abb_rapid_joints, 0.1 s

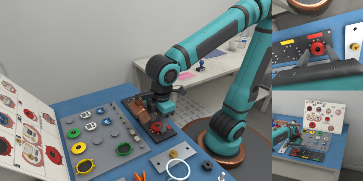R joints -10 -13 125 -1 67 -1, 494 70 840, 2 -2 -100, -20 98 -2, 56. Camera 707 527 1302, -23 -82 -53, -96 29 -3
MoveAbsJ [-9.7,-13.2,125.3,-1.2,67.0,-1.2], vmax, fine, tool0;
g_MoveTo 56.2;

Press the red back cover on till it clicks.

MoveAbsJ [-9.7,-13.3,125.0,-1.2,67.5,-1.3], vmax, fine, tool0;
